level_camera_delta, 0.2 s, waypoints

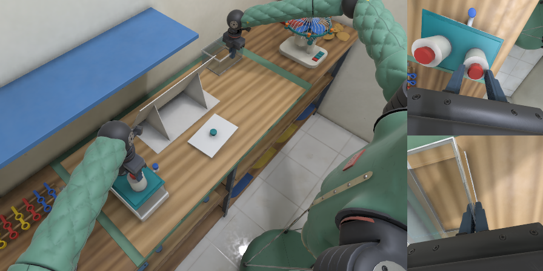R 151 934 1161, 0 100 1, 72 1 -69, 4. L -228 777 386, 0 100 0, 82 0 -58, 40. Base. Camera 1021, 0 82 57, 100 0 0

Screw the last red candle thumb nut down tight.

R500500500500500500497 L501500500500498500500 B500500500
